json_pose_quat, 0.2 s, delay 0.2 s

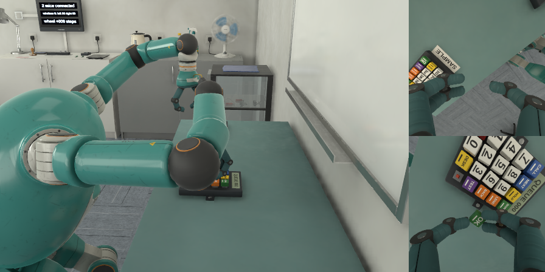R 455 -144 64, 2 -1 -100, 93 36 1, 18, tips 0 -20 129, 12 15 131, -12 15 131. L 458 247 148, 0 0 -100, -86 -51 0, 39, tips 0 29 130, 12 -27 131, -12 -27 131. Base. Camera 273 -996 512, 18 92 -35, 98 -19 0
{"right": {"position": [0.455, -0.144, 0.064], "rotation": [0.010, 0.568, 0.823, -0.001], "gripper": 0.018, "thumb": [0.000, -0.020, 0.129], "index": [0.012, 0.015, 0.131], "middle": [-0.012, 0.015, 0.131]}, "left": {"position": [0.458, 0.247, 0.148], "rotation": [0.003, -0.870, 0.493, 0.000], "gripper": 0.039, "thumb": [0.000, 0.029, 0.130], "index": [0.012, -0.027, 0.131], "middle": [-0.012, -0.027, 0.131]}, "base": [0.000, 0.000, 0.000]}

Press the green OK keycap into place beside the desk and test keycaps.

{"right": {"position": [0.402, -0.090, 0.057], "rotation": [0.005, 0.500, 0.866, 0.002], "gripper": 0.003, "thumb": [0.000, -0.016, 0.128], "index": [0.012, 0.011, 0.128], "middle": [-0.012, 0.012, 0.129]}, "left": {"position": [0.458, 0.247, 0.149], "rotation": [0.003, -0.870, 0.493, -0.001], "gripper": 0.038, "index": [0.012, -0.027, 0.130], "middle": [-0.012, -0.027, 0.130]}}
